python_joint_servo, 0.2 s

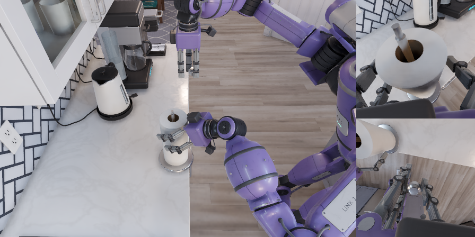R joints 124 67 -74 86 -72 103 -129, 602 -166 314, 0 0 -100, -3 -100 0, 29. L joints 72 56 -42 120 -145 61 -133, 662 8 174, 74 -44 -50, -51 -86 0, 128. Torso joints 463. Camera 603 584 828, 4 -69 -72, -100 -2 -4
right.servo_j([2.170, 1.173, -1.296, 1.501, -1.255, 1.805, -2.256])
right.gripper.move(0.029)
left.servo_j([1.257, 0.977, -0.735, 2.099, -2.528, 1.057, -2.318])
left.gripper.move(0.128)
torso.move(0.463)

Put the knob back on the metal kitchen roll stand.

right.servo_j([2.172, 1.174, -1.296, 1.501, -1.255, 1.806, -2.255])
right.gripper.move(0.025)
left.servo_j([1.173, 0.896, -0.612, 2.106, -2.542, 1.126, -2.418])
